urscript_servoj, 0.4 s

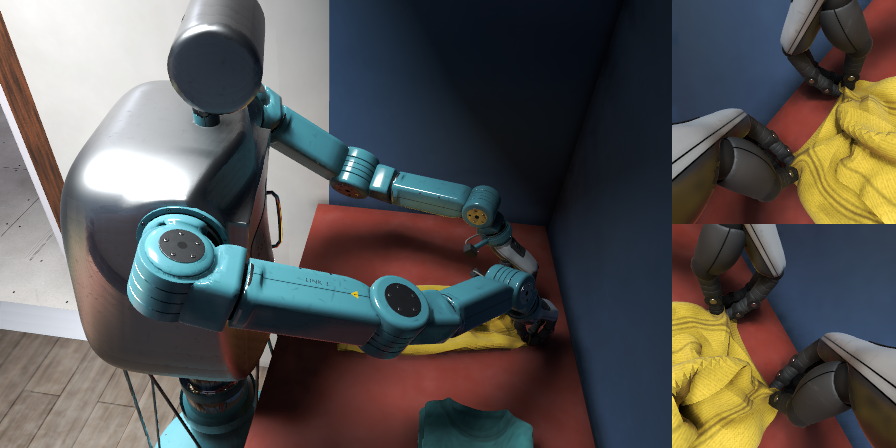R joints 75 -2 -86 37 -125 41 -151, 657 -3 16, -2 0 -100, 94 35 -1, 0, tips 17 45 121, 23 57 125, 6 54 125. L joints 54 10 -38 58 28 -58 8, 651 126 17, -3 1 -100, -95 31 3, 0, tips 17 -46 121, 22 -58 126, 3 -52 122. Torso joints 293. Base. Camera 277 -722 886, -1 78 -63, 100 2 1
servoj([1.3068, -0.0294, -1.5073, 0.6376, -2.1733, 0.7137, -2.6356]) # right
rq_move(255) # right
set_thumb([0.017, 0.045, 0.121]) # right
set_index([0.023, 0.057, 0.125]) # right
set_middle([0.006, 0.054, 0.125]) # right
servoj([0.9489, 0.1741, -0.6622, 1.0080, 0.4966, -1.0177, 0.1364]) # left
rq_move(255) # left
set_thumb([0.017, -0.046, 0.121]) # left
set_index([0.022, -0.058, 0.126]) # left
set_middle([0.003, -0.052, 0.122]) # left
set_torso([0.293])
set_base([0.000, 0.000, 0.0000])

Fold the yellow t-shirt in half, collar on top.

servoj([1.3290, 0.0643, -1.5324, 0.8444, -2.2499, 0.7643, -2.5073]) # right
set_thumb([0.020, 0.073, 0.105]) # right
set_index([0.019, 0.032, 0.112]) # right
set_middle([0.005, 0.044, 0.119]) # right
servoj([0.9144, 0.2140, -0.6535, 1.1434, 0.4778, -1.0630, 0.1770]) # left
set_thumb([0.020, -0.074, 0.105]) # left
set_index([0.019, -0.030, 0.112]) # left
set_middle([0.005, -0.045, 0.119]) # left
